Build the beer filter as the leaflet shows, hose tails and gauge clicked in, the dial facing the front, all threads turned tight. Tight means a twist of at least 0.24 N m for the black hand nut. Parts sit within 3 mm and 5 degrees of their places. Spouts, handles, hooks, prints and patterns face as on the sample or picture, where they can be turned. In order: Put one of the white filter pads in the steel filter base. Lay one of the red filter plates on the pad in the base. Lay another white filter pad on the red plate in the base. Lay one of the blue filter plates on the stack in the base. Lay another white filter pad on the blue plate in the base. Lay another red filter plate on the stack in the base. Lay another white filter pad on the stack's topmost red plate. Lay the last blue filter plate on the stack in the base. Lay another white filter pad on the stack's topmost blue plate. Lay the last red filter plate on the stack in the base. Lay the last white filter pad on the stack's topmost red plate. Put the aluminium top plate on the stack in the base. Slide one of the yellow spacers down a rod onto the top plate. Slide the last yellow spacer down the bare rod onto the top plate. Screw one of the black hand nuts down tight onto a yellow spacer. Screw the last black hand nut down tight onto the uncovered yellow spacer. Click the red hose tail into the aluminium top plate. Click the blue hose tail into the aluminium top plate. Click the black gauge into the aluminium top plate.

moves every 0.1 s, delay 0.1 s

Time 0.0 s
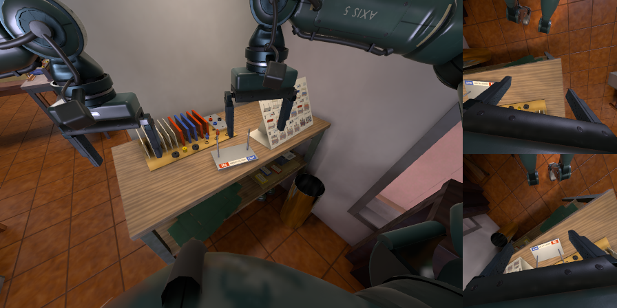C542 R519552325500600501402500479110e592510309 L451559310500600500402500480110e390519269

hold
B502499494
B506496479
B510493463
B511491455
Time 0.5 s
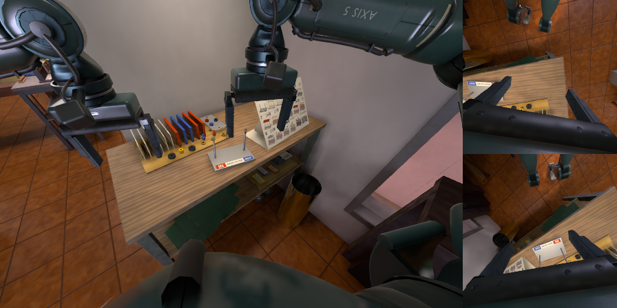C542 R519552325500600501402500479110e591510310 L451559310501600500402501479110e389519267

B510493461
B506496478
hold
hold
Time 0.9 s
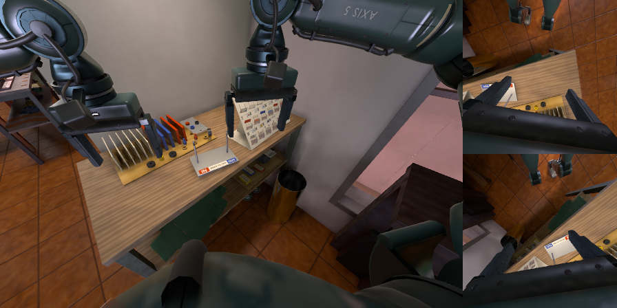C542 R519552325499600501402500479110e591510309 L451559309500600500402500480110e389519268

hold
hold
hold
hold
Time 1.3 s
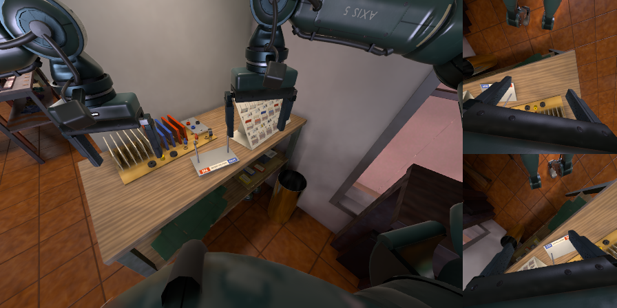C542 R519552325500600501402500479110e592510309 L451559310500600500402500479110e390519269

hold
B506497500
B517490500
B530481500
B542474500
B548471501
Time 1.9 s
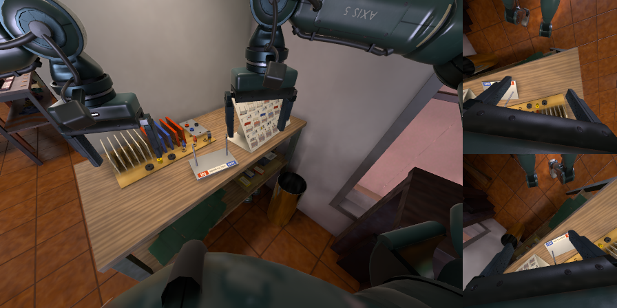C542 R519551325500600501402500479110e592510310 L451559310501600500402501479110e390519269

B550471501
B545473501
B537478500
B525485500
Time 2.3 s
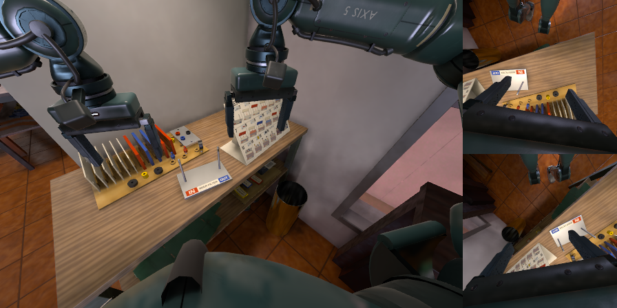C542 R519552325500600501402500479110e592510309 L451559309500600500402500479110e390519268

hold
hold
hold
hold
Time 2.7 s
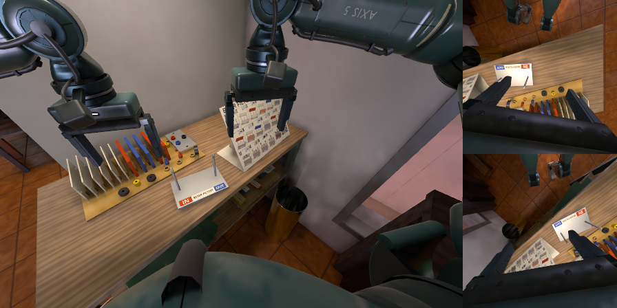C542 R519552325500600500402500479110e592510309 L451559310500600500402500479110e390519268

hold
hold
hold
hold
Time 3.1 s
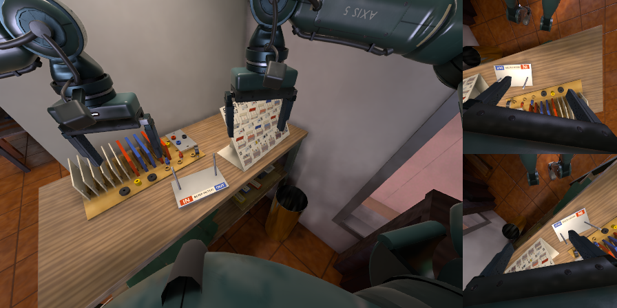C542 R519552325500600501402500479110e592510309 L451559310500600500402500479110e390519268

hold
B502499500
B504498500
B505496500
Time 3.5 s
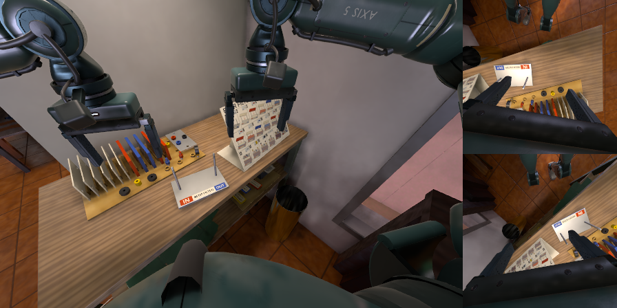C542 R519552325500600501402500479110e592510309 L451559310500600500402500479110e390519269

B506496500
B507495500
B508495500
B509494500
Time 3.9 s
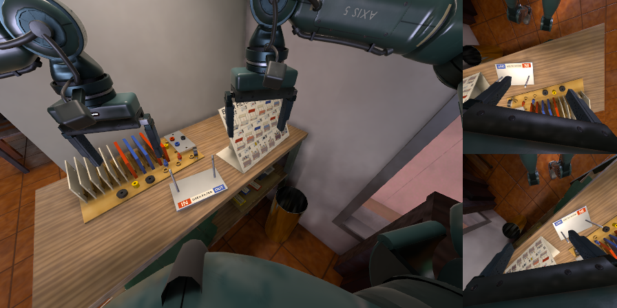C542 R519552325500600501402500479110e592510309 L451559310500600500402500479110e390519269

B509494500
B509494500
B509495500
B508496500
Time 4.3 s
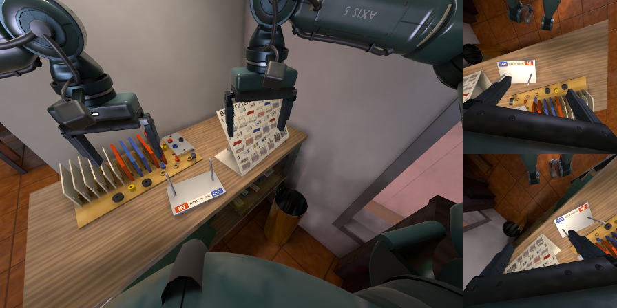C542 R519552325500600501402500479110e592510309 L451559310500600500402500479110e390519268

B507496500
B505496500
B504497500
B503498500
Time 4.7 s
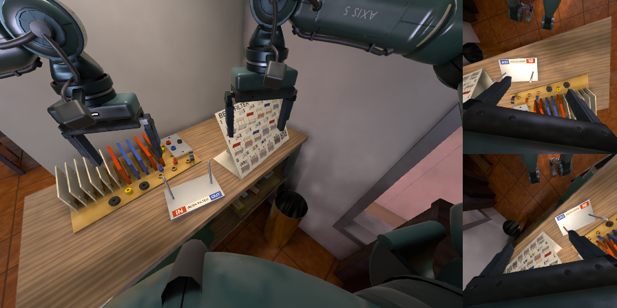C542 R519552325500600501402500479110e592510309 L451559310500600500402500479110e390519268

hold
hold
hold
B501499500
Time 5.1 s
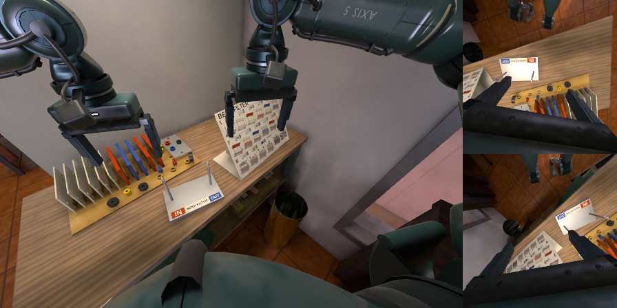C542 R519552325500600501402500479110e592510309 L451559310500600500402500479110e390519268

hold
B502499500
B503499500
B503498500
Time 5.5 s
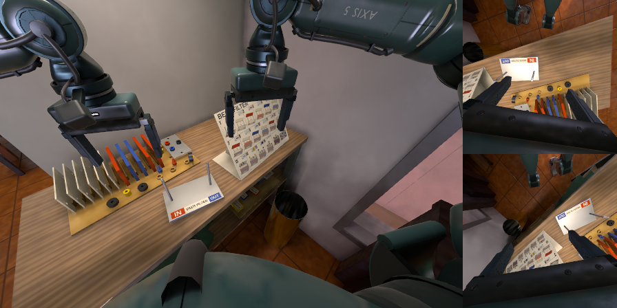C542 R519552325500600501402500479110e592510309 L451559310500600500402500479110e390519268

B503498500
B503498500
B504498500
B504497500
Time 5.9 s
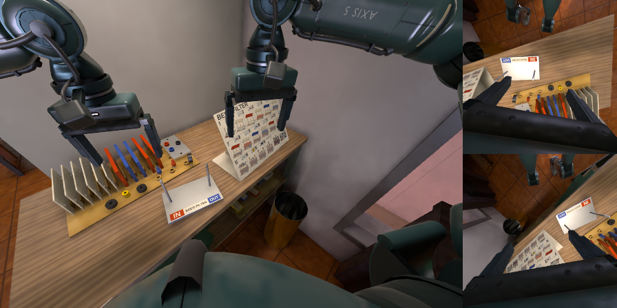C542 R519552325500600501402500479110e592510309 L451559310500600500402500479110e390519269

B504497500
B504497500
B505497500
B505497500
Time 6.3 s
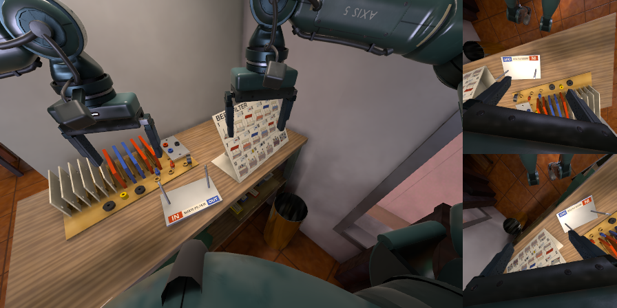C542 R519552325500600501402500479110e592510309 L451559310500600500402500479110e390519269

B505497500
B504497500
B504497500
B505497500
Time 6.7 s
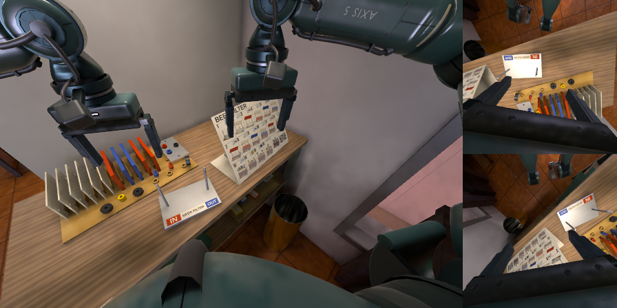C542 R519552325500600501402500479110e592510309 L451559310500600500402500479110e390519268

B505497500
B504497500
B504498500
B504498500
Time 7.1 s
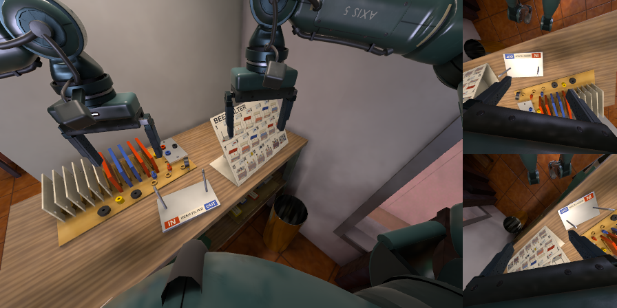C542 R519552325500600501402500479110e592510309 L451559310500600500402500479110e390519268

B504498500
B503498501
B503498500
B503498500
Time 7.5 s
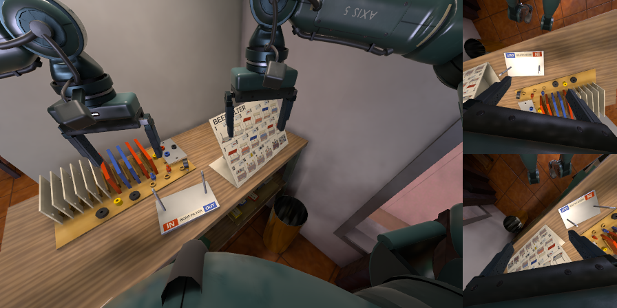C542 R519552325500600501402500479110e592510309 L451559310500600500402500479110e390519268

hold
B502499500
hold
hold
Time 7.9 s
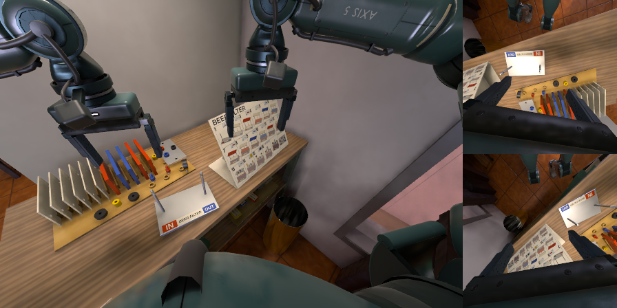C542 R519552325500600501402500479110e592510309 L451559310500600500402500479110e390519268

hold
hold
L500500500500487500460
L500500500500473500460
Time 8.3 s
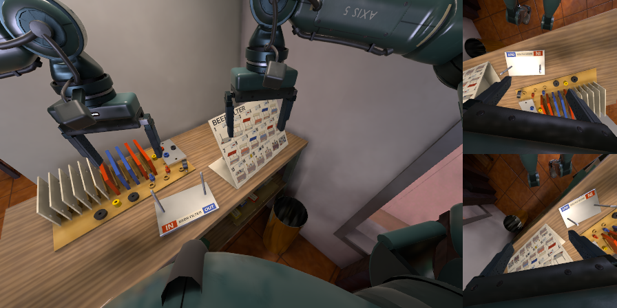C542 R519552325500600501402500479110e592510309 L451559310500600500402500478110e390519269

L500500500500458500460
L500500500500449500460e501491496
L500500500500444500460
R499500500500500500494 L500499500500442500460
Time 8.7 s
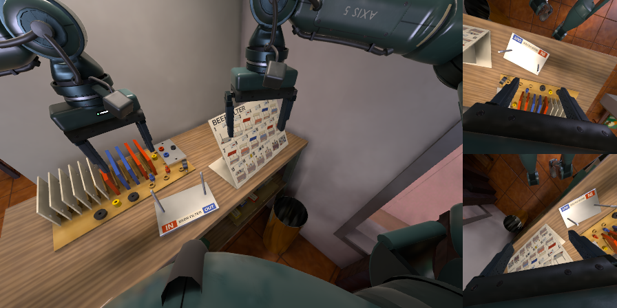C542 R519552325500600501402500479110e592510309 L451559310500600500434500425075e390517268

R496502500500503500500 L500500500500442500460e501489495
R491504500500506500500 L500500500500442500460
R484508499500511500500 L500500500500443500464
R477512499500515500500 L500500500500443500500e502490496
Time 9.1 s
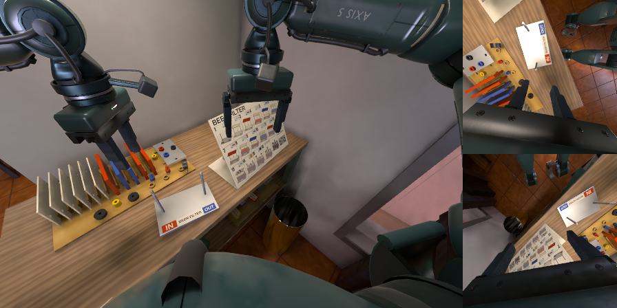C542 R516553325500600501401500485104e590510310 L451559310500600500512500401039e390512266

R472514500500518500500 L500500500500443500500
R470514500500520500500 L500500500500444500500
R470515499500520500500 L500500500501452500500e502490495
R470515499500520500500 L499500500501462500500
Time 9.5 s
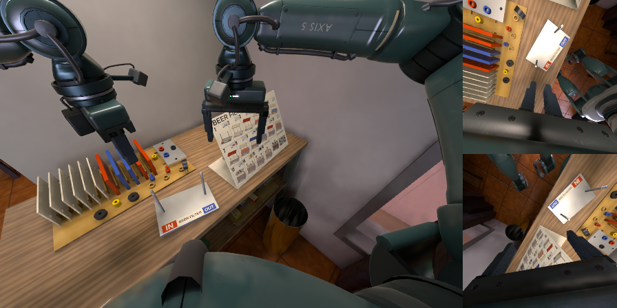C542 R505558325500600500401500511104e581509313 L451559310500600499579499439017e391509264

R470515499500520500500 L493502500501476500500
R470514499500519500500 L484505500501487500500
R470514499500519500500e471498502 L469508501502488499500
R470514499500520500500 L457511502503485499500
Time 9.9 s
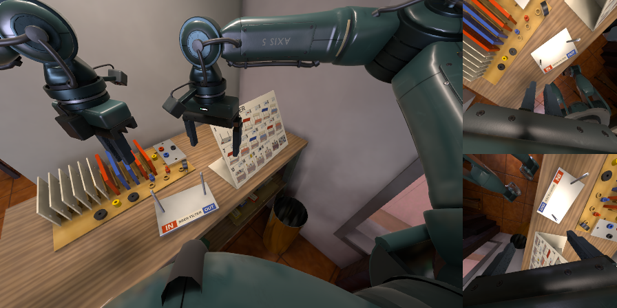C542 R492565324500600500408500538104e569509316 L447561310500600501594500467017e390507261

R470514499501520500500 L449514502504482500500
R470515500501519500500 L447515502505482500500e478516468
R470515500500520501500 L446515502505481500500
R470514499500520501500 L445514502505480500500
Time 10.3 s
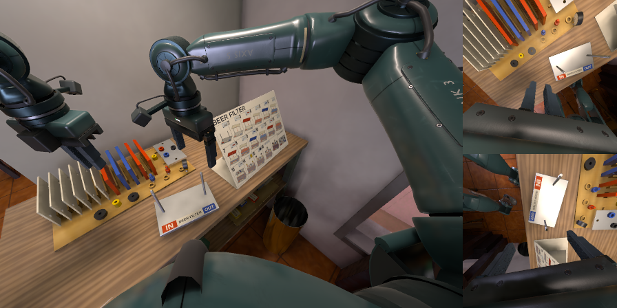C542 R480571324501600500423500563104e556509316 L426567311500600507600500492017e380515249

R471515499500519500500 L446514502504481500500
R471515499500519500500 L445514502504481501500
R474517499500517500500 L445514502504481502500
R479519500500514500500 L446515501504481502500
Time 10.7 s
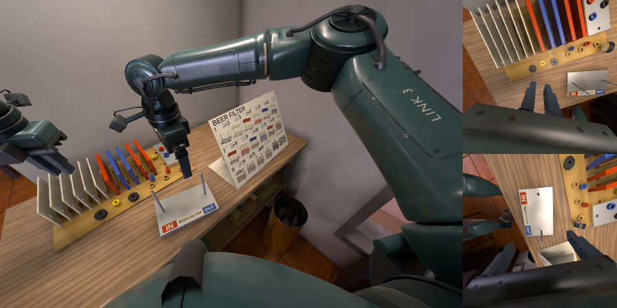C542 R468577324500600500443501582104e543512316 L403573312497599513598500521017e374523237

R486518500501509501500 L446514501504481502500e495512481
R493514500501504501500 L445514502504480503500e497508486
R498508500500501500500 L444514502504480503500
L446515502504481503500
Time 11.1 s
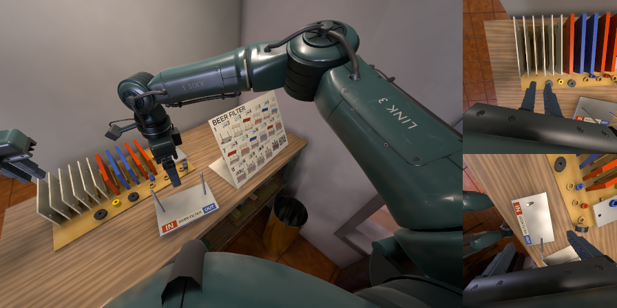C542 R463584324500600500453500588104e536515315 L380578313490598517588501547017e372528230

R500501500 L452517501504483502500
L459519500503486502500
L474518500502491502500
L487514501501495501500
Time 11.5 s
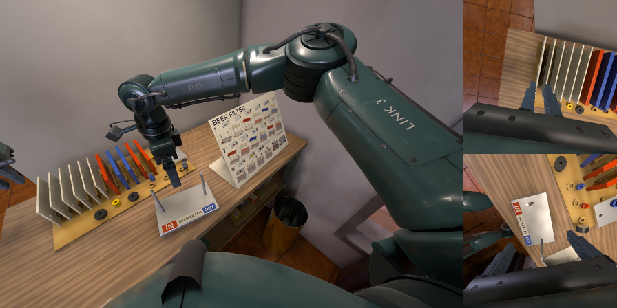C542 R462584324500600500453500588104e536516315 L361586313484597518575500566017e371532228

L497508501
hold
L500500500
hold
L500500500
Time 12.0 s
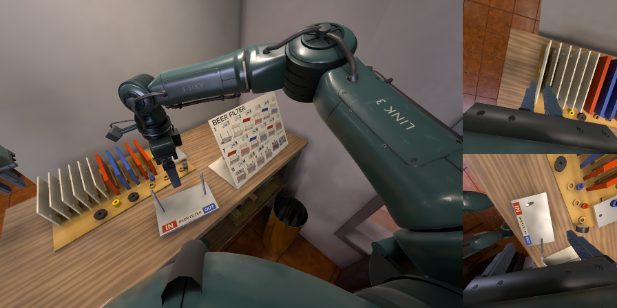C542 R462584324500600500453500588104e536516315 L359589313483597519573500568017e371533228

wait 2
R500499501499503500500 L503508498
R499497502498507501500 L507516496500501500500
R498495504496511502500 L510527495
R498494505495515502500 L510534495500501500500
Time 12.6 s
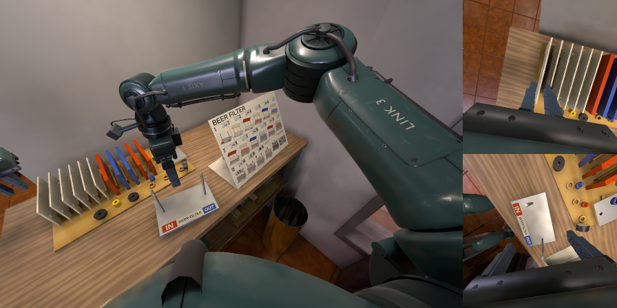C542 R462584324500600498457501590104e536516315 L360592313483597519574500568017e371534227

R498493506494518502500 L507535496
R497493507494519502500 L504528498
R497492507493519502500e501499500 L501518500
R497492507493519502500 L501511501500500500483
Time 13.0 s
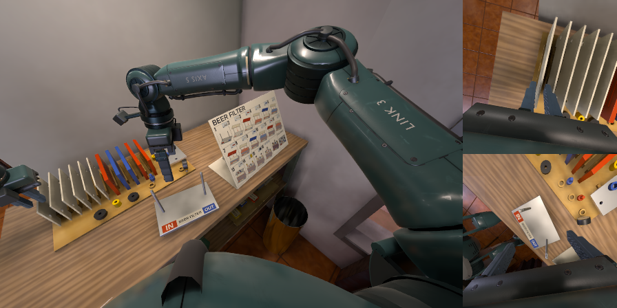C542 R461581327495599491480508598104e537517316 L363605311483597519574500567017e370536227

R497492507494519502500 L500505500
R497492507494519502500
R497492507494519502500
R497492507493519502500
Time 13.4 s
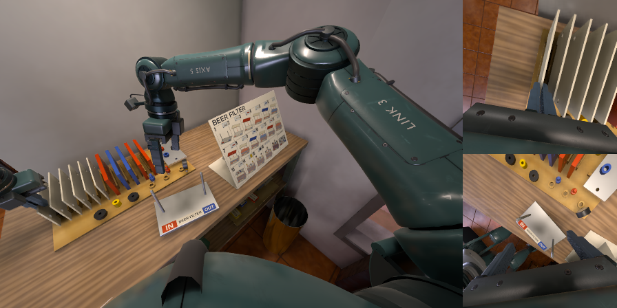C542 R460578329489598484507517598104e538517316 L364608311483597519574500567003e370537228

R497492508493519503500
R497492508494519503500 L500499500
R497492507494518502500 L500492500
R496492507494518502500 L500482500
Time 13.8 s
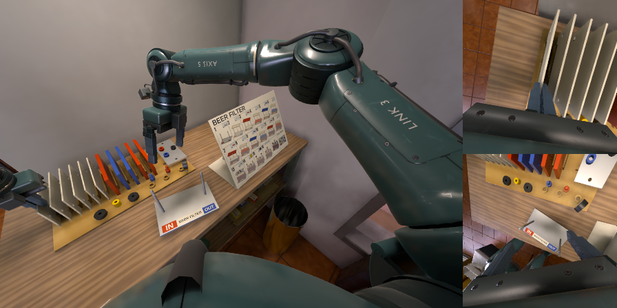C542 R459574333480596478533527591104e540517317 L364608311483597519574500567003e370537228

R496492508493519502500 L500466501
R497492508493519502500 L501454501
R497492508494519502500 L506450502502501498500
R497492508494519502500 L514455503503502496500
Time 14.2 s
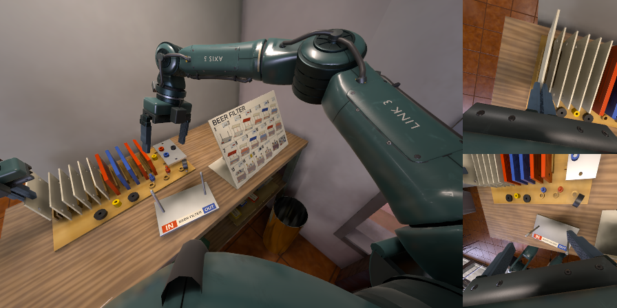C542 R457571336471593476554537575104e542517318 L364595311483597519574500567003e370535226

R497491508494519502500 L528468506505503492500
R497491509494519503500 L542481510508504488500
R497492509494518503500 L551490512510505485500
R496493508494517502500 L555493512511505484500
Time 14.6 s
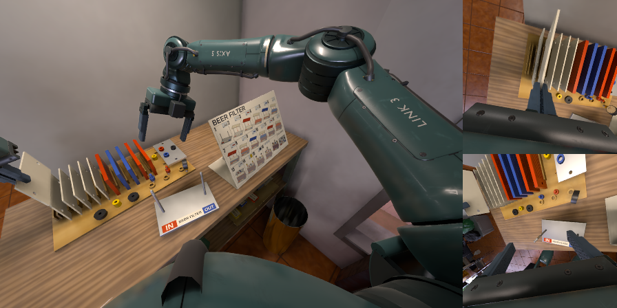C542 R456567339461589477571545554104e545517318 L375581314494596527576487564003e370534224

R497495506495513501500 L555493513511505483500e500500497
R499497504497509501500 L557493513511506483500e500498498
R500498502 L556492513511506483500
L557492512511505483500
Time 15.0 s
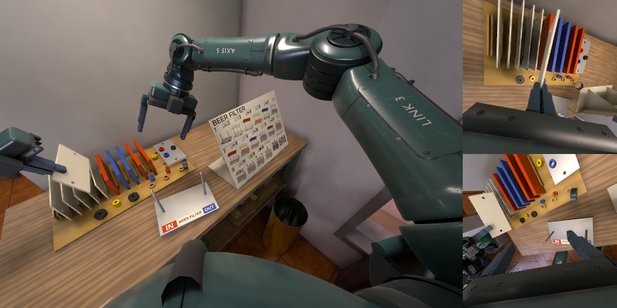C542 R455565342455587479579550536104e547516318 L397578319518590540574460554003e370534223

L556492512511505483500
L555491512511506484500
L556491512511506483500
L555491511511505483500
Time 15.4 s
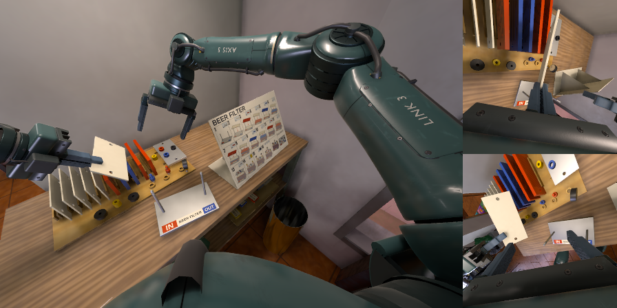C542 R455565342454587480579550535104e547516318 L421574323542575551566436541003e370535226

L554491511511505484500e502498517
L550491510510505485500
L537493508508504489500
L524496505505503492500
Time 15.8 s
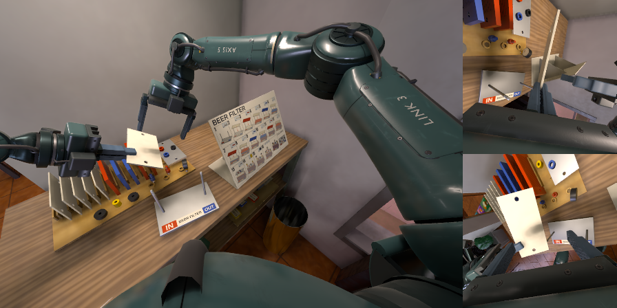C542 R455565342454587480579550536104e547516318 L443570328561556557551418526003e371534232

L511498502
hold
hold
L500500500
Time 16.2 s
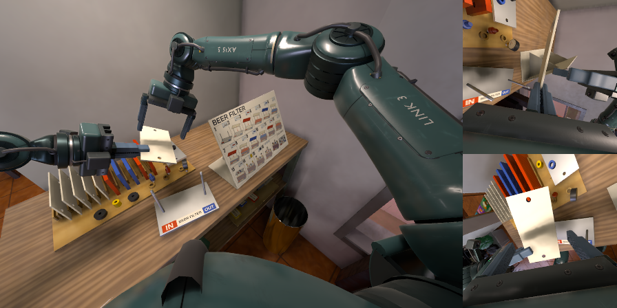C542 R455564342454587480579550536104e547516318 L449569329566549557546414521003e371535235

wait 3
R497503500
R494506500
R490512499
R488515498
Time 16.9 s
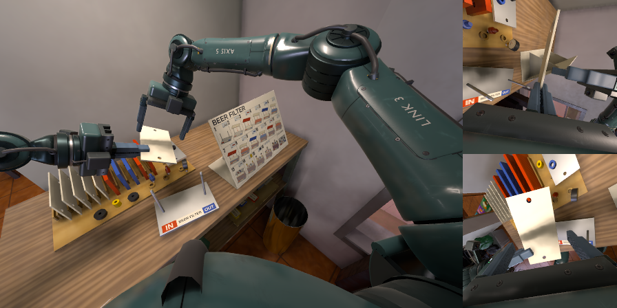C542 R454566342454587480579550536104e545516318 L450569329566549557546414521003e371535235

R488516497500500501500
R491513497
R495509498e495502500
R497504499e496499499
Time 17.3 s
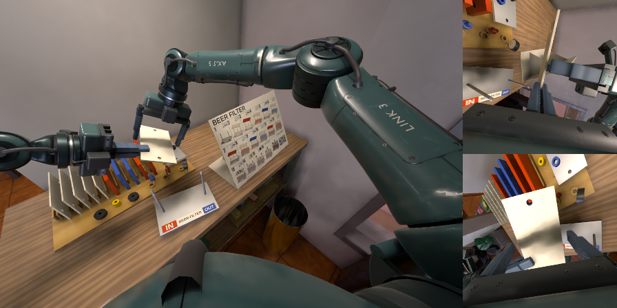C542 R449572341454586479579551536104e542520318 L450569329566549557546414521003e371535235

L500500500
hold
hold
R501500500500500500477
R500500500
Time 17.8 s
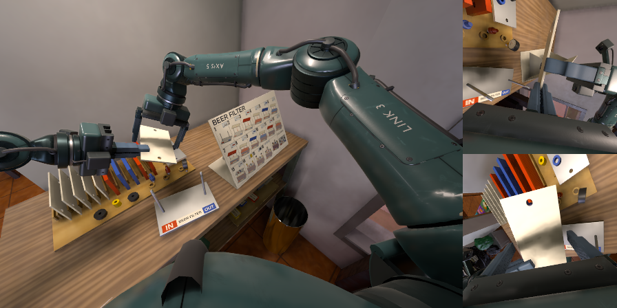C542 R449573341454586480579551536104e541520318 L450569329566549557546414521003e371535235

hold
hold
hold
hold
R500500500500500500492 L500500500501500500522
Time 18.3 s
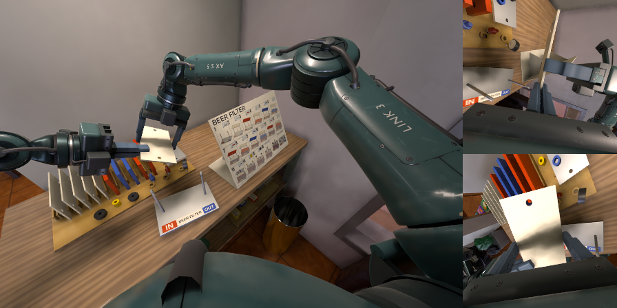C542 R449573341454586480579551536087e541520318 L450569329566549557546414521003e371535235

hold
hold
hold
hold
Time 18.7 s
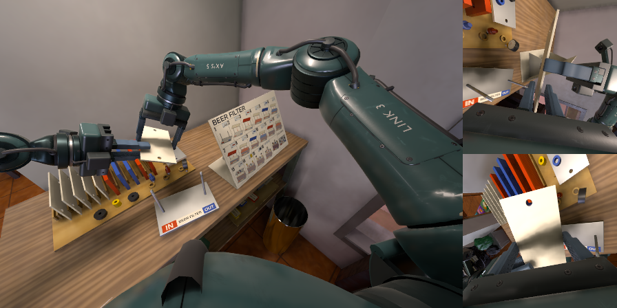C542 R449573341454586480579551536087e541520318 L450569329566548558546413520024e371535235

hold
L498498498
L493495494
R501500499500499500500 L485489487
R501501498501496499500 L476483479499500500500
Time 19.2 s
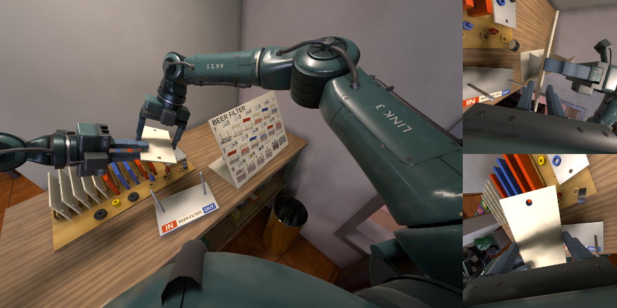C542 R449573341454586480579551536087e541520318 L448568328566548558546414520025e371535233

R503503496503492499500 L470485479498499502500
R504504493505487499500 L468493485496498505500
R506506492506483498500 L469504496494497509500
R507506492506482497500 L472515506491496513500
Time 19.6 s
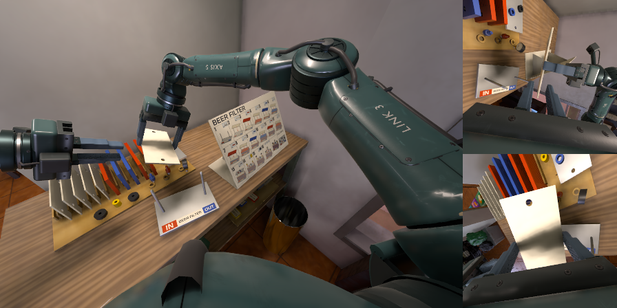C542 R450574339457588478575548546087e541520318 L437563320563552557548416523025e370538221

R507506492506481498500 L474522514490495515500
R507506492507481498500 L477524518490495515500
R507507491507481498500 L480524521490495516500e504484532
R506506491506482497500 L483524523490495516500e506483536
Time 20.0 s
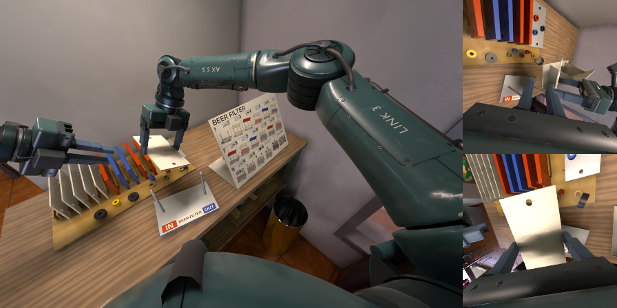C542 R453576336466591476560540569087e540521318 L426571325548570553562430537025e370535227

R507506491506481497500 L486522527490495516500
R507506492507481498500 L489523529490494516500
R507506493507482498500 L492522531490494516500
R507506493507482498500 L495522533490495516500
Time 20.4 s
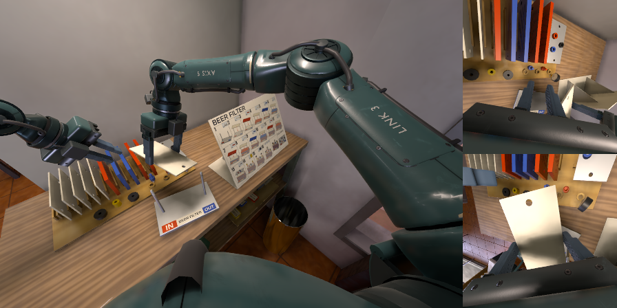C542 R456579332476594477541531586087e539520318 L420580336526586544572452550025e374529243

R506506492506482498500 L497522535490495515500
R507506492506481498500 L500521538490495515500
R507506493506481497500 L502521539490495515500
R507505493507481497500 L503519539491495515500
